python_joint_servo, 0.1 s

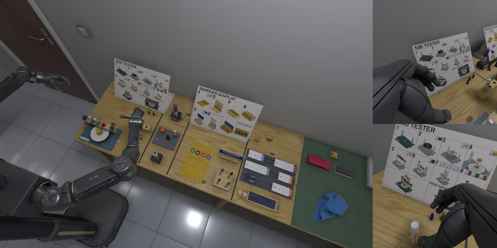R joints 93 48 -111 76 108 -27 28, 657 -226 178, 0 50 -87, 100 0 0, 48, tips 13 9 104, 20 70 105, 5 69 105, -8 34 55, -18 33 50. L joints 85 49 -70 83 106 -57 28, 611 155 351, -17 -62 -76, -97 26 0, 41, tips 13 -13 105, 20 -66 106, 5 -66 105, -9 -34 55, -18 -32 50. Torso joints 755. Base. Camera 165 -775 1382, 41 16 -90, 36 -93 0
right.servo_j([1.615, 0.843, -1.936, 1.323, 1.889, -0.464, 0.488])
right.gripper.move(0.048)
right.move_thumb(0.013, 0.009, 0.104)
right.move_index(0.020, 0.070, 0.105)
right.move_middle(0.005, 0.069, 0.105)
right.move_ring(-0.008, 0.034, 0.055)
right.move_little(-0.018, 0.033, 0.050)
left.servo_j([1.480, 0.860, -1.224, 1.448, 1.852, -0.996, 0.482])
left.gripper.move(0.041)
left.move_thumb(0.013, -0.013, 0.105)
left.move_index(0.020, -0.066, 0.106)
left.move_middle(0.005, -0.066, 0.105)
left.move_ring(-0.009, -0.034, 0.055)
left.move_little(-0.018, -0.032, 0.050)
torso.move(0.755)
base.move(0.000, 0.000, 0.000)

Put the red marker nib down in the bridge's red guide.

right.servo_j([1.619, 0.838, -1.939, 1.325, 1.884, -0.464, 0.498])
right.move_middle(0.005, 0.070, 0.105)
right.move_little(-0.017, 0.033, 0.050)
left.move_thumb(0.013, -0.012, 0.105)
left.move_index(0.021, -0.066, 0.106)
